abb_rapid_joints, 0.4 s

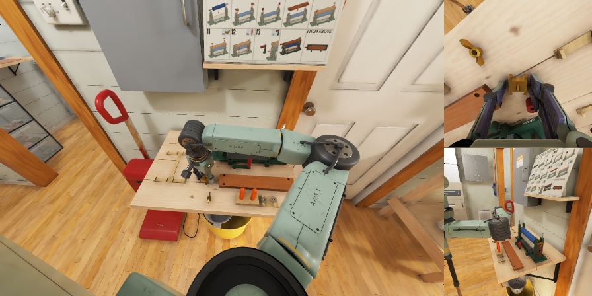R joints 26 96 -86 128 -89 93 -64, 551 227 22, 12 -3 -99, 24 97 0, 46. Torso joints 605. Base. Head 21 43. Camera 233 30 539, 68 26 -69, 36 -93 0
MoveAbsJ [26.1,95.9,-85.6,127.8,-88.9,92.8,-64.0], vmax, fine, tool0;
g_MoveTo 45.6;
Set_torso [604.9];
Set_base [0.0,0.0,0.0];
Set_head [21.1,43.4];

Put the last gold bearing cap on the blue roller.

MoveAbsJ [26.1,96.0,-85.5,127.8,-88.8,92.8,-64.1], vmax, fine, tool0;
g_MoveTo 25.6;
Set_base [0.0,-0.1,0.0];
Set_head [21.0,43.3];
